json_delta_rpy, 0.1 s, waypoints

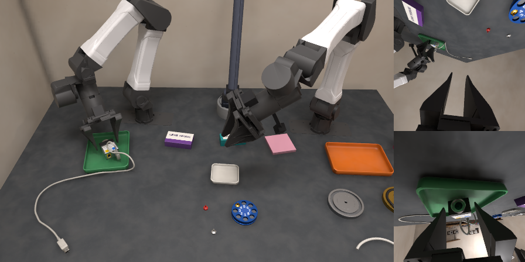R 224 -383 26, 50 37 -78, -60 80 0, 64. L 342 -14 187, 18 -82 -54, 95 28 -10, 30. Camera 918 -33 725, -74 -7 -67, -9 100 0

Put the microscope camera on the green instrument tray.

{"right": {"position": {"x": -1.8, "y": -4.3, "z": 31.7}, "rotation": {"roll": 0.5, "pitch": 0.5, "yaw": 0.0}}, "left": {"position": {"x": 0.0, "y": -0.2, "z": 0.1}, "rotation": {"roll": -0.3, "pitch": 0.1, "yaw": -0.6}}}
